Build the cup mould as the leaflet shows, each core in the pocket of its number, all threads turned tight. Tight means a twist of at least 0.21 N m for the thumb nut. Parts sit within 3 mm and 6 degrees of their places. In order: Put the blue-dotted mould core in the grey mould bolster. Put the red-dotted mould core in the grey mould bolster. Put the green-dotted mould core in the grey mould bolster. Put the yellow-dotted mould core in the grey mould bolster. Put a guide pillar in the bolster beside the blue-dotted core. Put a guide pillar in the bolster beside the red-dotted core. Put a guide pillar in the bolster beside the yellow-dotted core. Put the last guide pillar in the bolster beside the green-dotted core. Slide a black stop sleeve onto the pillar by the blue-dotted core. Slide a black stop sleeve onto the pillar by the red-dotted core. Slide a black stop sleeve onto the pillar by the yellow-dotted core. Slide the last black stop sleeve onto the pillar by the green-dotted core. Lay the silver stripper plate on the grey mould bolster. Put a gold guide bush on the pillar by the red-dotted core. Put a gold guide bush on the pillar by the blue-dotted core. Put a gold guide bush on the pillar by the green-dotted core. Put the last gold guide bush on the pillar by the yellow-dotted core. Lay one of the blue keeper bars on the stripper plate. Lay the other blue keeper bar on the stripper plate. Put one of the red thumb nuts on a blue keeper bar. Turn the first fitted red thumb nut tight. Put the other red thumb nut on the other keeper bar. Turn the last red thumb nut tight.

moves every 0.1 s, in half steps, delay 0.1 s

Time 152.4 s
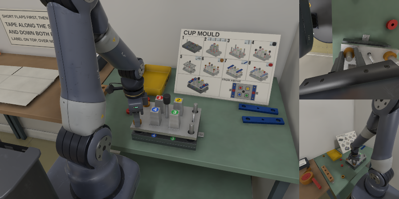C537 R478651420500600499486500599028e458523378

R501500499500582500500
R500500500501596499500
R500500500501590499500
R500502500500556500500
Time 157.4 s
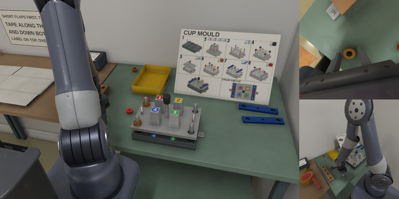C537 R438667432500600500561500579046e444530400

R501498499500500500460
R501498499500500500460
R501500499500500500460
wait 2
R500498500500500500460
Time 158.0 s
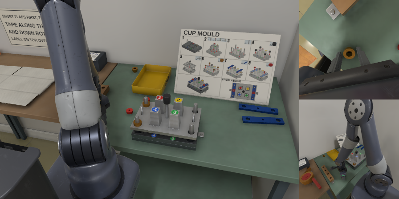C537 R438667432500600500561500579033e443530400

R500498500500500500466
hold
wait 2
R505478494
R514456488
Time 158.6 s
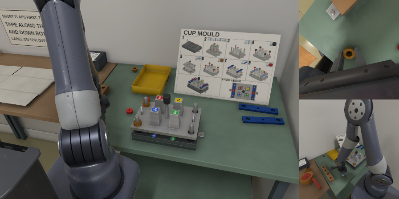C537 R438665431500600500561500579030e444529398

R538444470500504500500
R563440455499508501500
R576442445500508500500
R578444442499508499500
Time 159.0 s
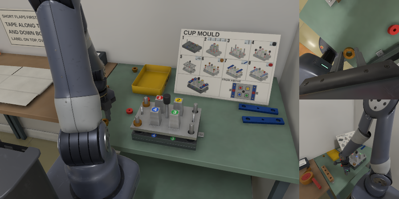C537 R449653423499600500565500576030e450522378

R581444442499508499500
R584444444499508499500
R590448450499508499500
R596454455499508499500
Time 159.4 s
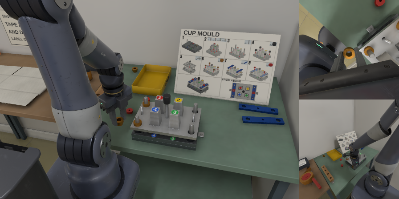C537 R467641412499600500569500572030e449521357

R600460465499508499500
R605464475499510499500
R610470484499510499500
R611476491499508499500
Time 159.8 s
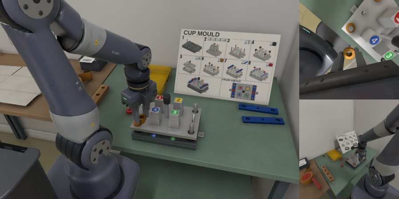C537 R489633406499600501574500567030e446521357

R615482497499508499500
R615484502499508499500
R615488505499508499500
R609494506499508499500
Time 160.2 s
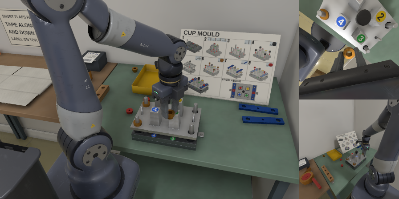C537 R513629406499600500578501563030e458521367

R585518502
R554538501500504497500
R526538502
R509524502
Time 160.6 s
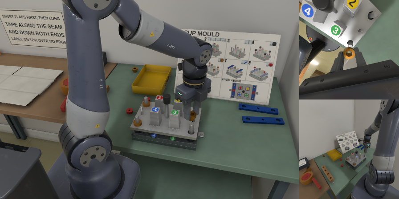C537 R526635407500600500580500560030e470524373

R500510500
hold
hold
hold
R500508500
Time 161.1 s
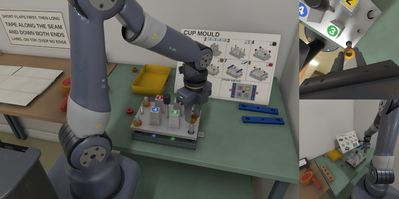C537 R526636407500600500580500560030e471524373

R500518500
R500520500
R500518500
R500512500
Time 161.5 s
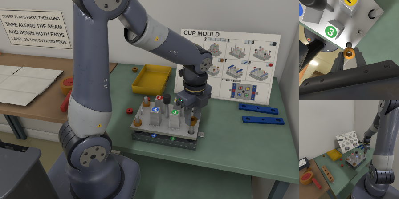C537 R527640407500600500580500560030e473525375

R500508500
R500504500
hold
hold
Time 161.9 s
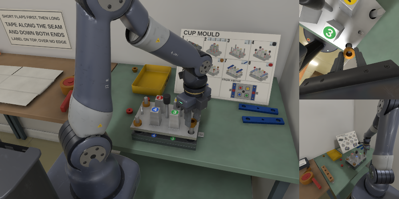C537 R527642407500600500580500560030e474525375

R497518500500498500500
R497534500
R499536501
R500526500500498500500
R500516500500484500500
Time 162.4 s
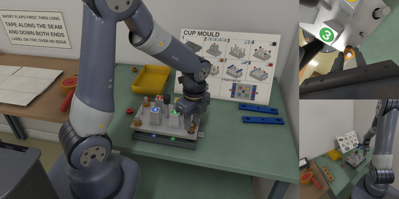C537 R526648407500600499579500561030e478527378

R499510499500470500500
R499506499500464500500
R499504499500464500500
R500502500500464500500
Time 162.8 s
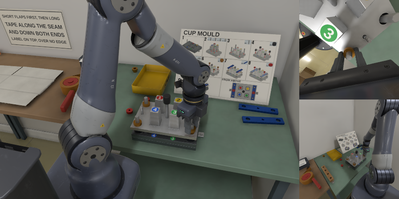C537 R526650407500600500564500577030e479528379

R500502500500466500500
R500504500500478500500
R500504500
hold
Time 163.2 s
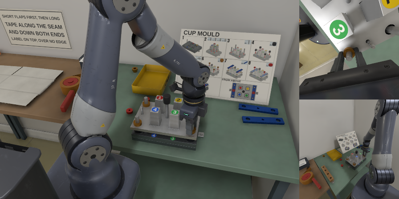C537 R526651407501600500548500588030e480528379

hold
hold
R500500500500534500500
R500500500500564500500
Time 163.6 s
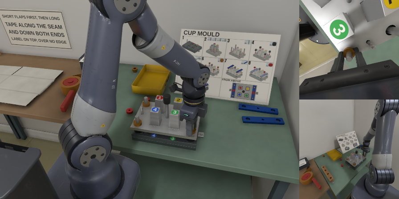C537 R526651407501600499556500583030e480528379

R499502499500550500500
R499506499
hold
hold
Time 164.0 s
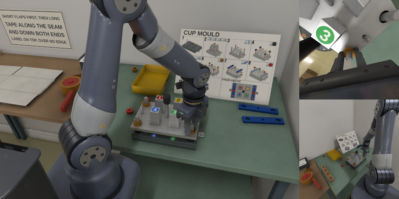C537 R526651407500600499572500569030e480528379

R499516499
R499524499
R500530500
R499530499
R499526499
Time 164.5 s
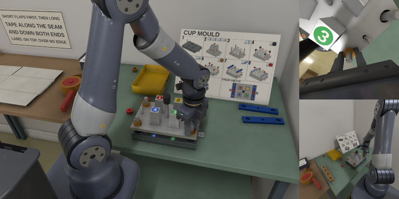C537 R527653407501600500573500569031e482528380

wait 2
R499514499500508500500
R499504499500516500500
R500502500500520500500
R500502500500520500500
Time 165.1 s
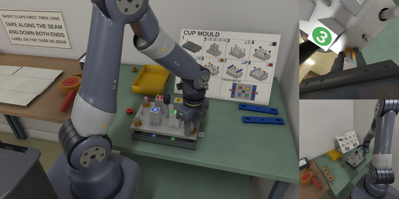C537 R526653407500600500578500563030e481528380

R500502500500514500500
R500502500500506500510
hold
hold
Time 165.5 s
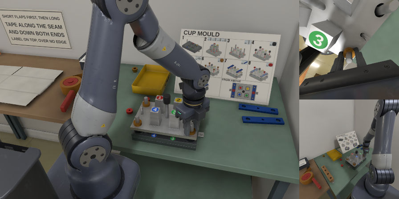C537 R526653407500600500582500557038e481528380

hold
R500498500
R500480500
R500456500
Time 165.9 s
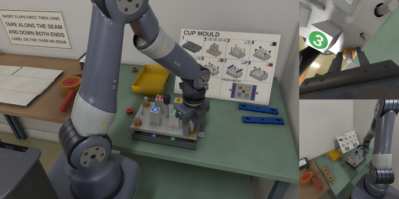C537 R527651407500600500582500557040e480528379

R499426501500498500500
R496406507499494499506
R488402527497484497500
R481412550497472497500
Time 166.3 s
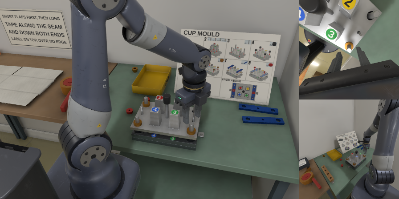C537 R525633410502600499579499561046e468524373

R472436572497460497500
R464458589497452494500
R461478598495446493500
R460488602495444493500
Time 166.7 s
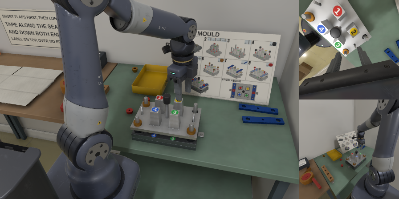C537 R518622428507600498553499584046e464523376

R460496602497444494500
R459502604500444494500
R460508602503444494500
R459512601503444494500
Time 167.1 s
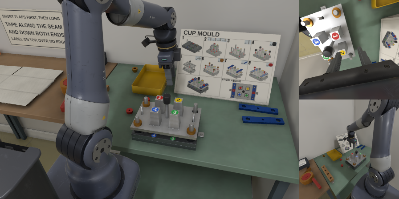C537 R509622450512599500514498599046e464525385

R460518599504444493500
R462524601505446494500
R462526601507446495500
R460528599508446494500
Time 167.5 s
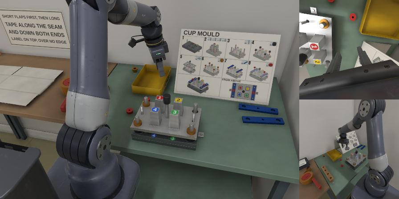C537 R500627472515598509472496596046e464530398

R460530599508446494500
R460530599508448494500
R459530601508446494500
R459530598505446494500
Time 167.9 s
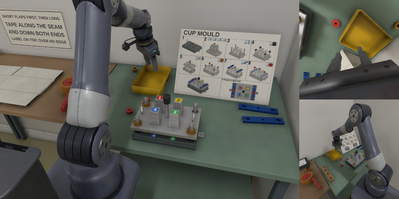C537 R490634494514597520436494577046e463537411

R459530598505446494500
R459530601508446494500
R457528599508446494500
R457528597507448495500
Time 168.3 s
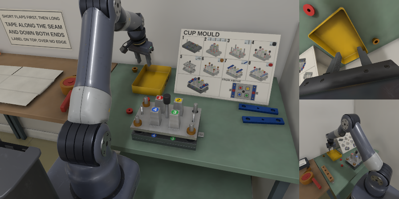C537 R481640516509595528411495545046e462547424

R459528598507446495500
R459530598508446494500
R457532597508448494500
R460538588507450495500
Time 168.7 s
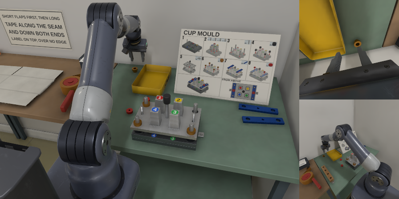C537 R471647538500594535400498506046e461564438

R473546562506464497500
R486552536504480498500
R496538513503492500500
R500522503
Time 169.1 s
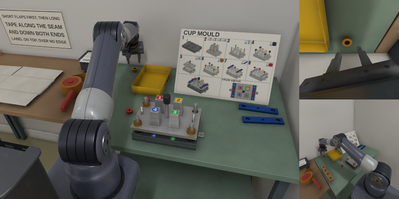C537 R466657547495593536401500487046e460578445

R503508500
hold
R503498497
hold
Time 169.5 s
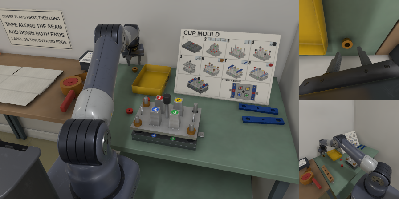C537 R466658548495593537401500488046e461579446

R501500496
R501510496
R501520493
R501526493
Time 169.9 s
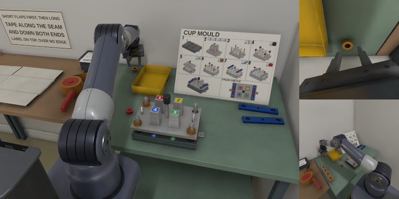C537 R467661547495593537401500488046e461579446

R501524496
R501516499
R501508499
R501504496
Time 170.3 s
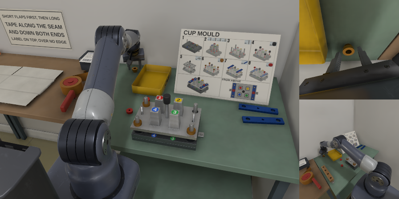C537 R467665547495593537401500488046e461581446

hold
R501498499
R500496500501500499460
R501498499500500500460
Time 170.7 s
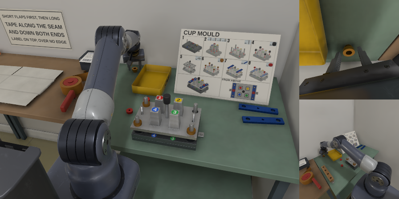C537 R467665547496593537401500488043e461581446

R500498497500500500460
R501498499500500500465
hold
hold
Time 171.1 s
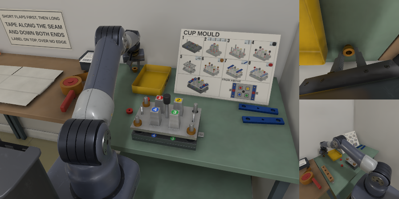C537 R467665547495593537401500488030e461581446

hold
R500498497
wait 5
R501498496
hold
hold
hold
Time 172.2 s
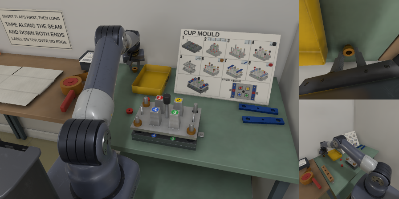C537 R467665546495593537401500488030e461580446

R501478499
R503458497
R507438490
R511432480
R520432464500502500500
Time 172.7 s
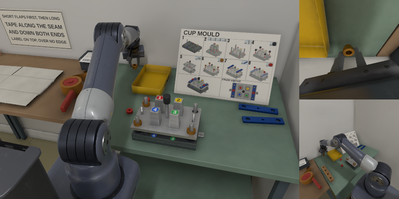C537 R468656545495593537401500488030e461573443

R532440448500504500500
R544456429500504500500
R549472417500506500500
R553480410500506500500
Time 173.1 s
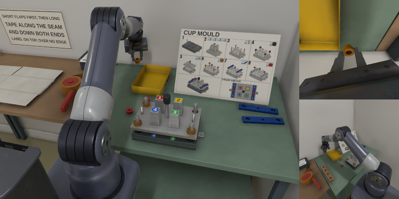C537 R475645533497593537400500490030e464557432

R553482407499506501500
R553486410497506500500
R554486409499506499500
R556486407500506500500
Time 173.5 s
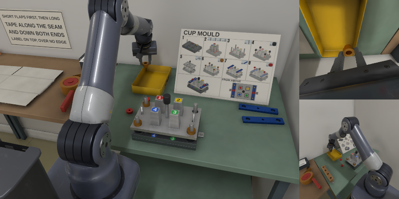C537 R487642514498593537400500495030e468545420

R554484406500506500500
R553486407497506500500
R554486409499506499500
R554486409500506500500
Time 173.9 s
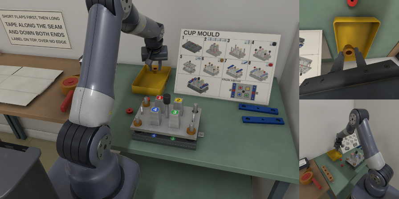C537 R497640497500593537400500499030e471538410

R556484407500506500500
R554486409499506501500
R554486409497506500500
R554486409499508499500
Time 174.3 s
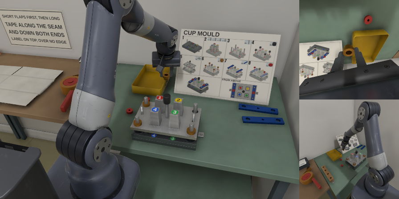C537 R509637477501593537400500503030e473532398

R553486410500506500500
R553486410500506500500
R553486407499506499500
R553486407499506499500
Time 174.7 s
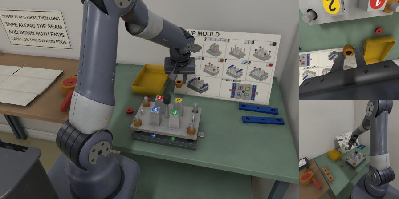C537 R523634455503593537400500509030e474527384

R550490413499506501500
R542498428499506501500
R532508448499504499500
R517514472499502499500
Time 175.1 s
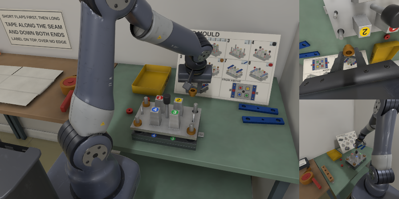C537 R533632438504593537401500513030e476526379

R507514490
hold
hold
hold
